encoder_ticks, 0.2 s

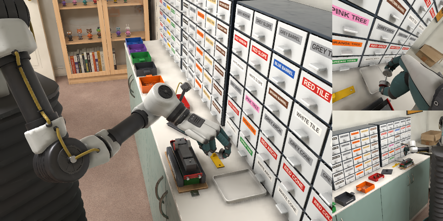R joints -8 29 103 -25 -83 95, 372 -512 122, 23 -26 -94, 9 -95 29, 47, tips 15 15 124, 24 78 125, 6 78 125, -10 42 56, -22 42 51. Torso joints 432. Base. Camera -227 -864 646, 65 58 -49, 66 -75 -2
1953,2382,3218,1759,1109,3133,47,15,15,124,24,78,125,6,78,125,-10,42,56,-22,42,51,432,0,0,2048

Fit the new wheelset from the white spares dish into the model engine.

1896,2414,3285,1803,1143,3067,33,19,52,113,22,59,121,6,60,119,-10,42,57,-21,42,51,432,0,0,2048
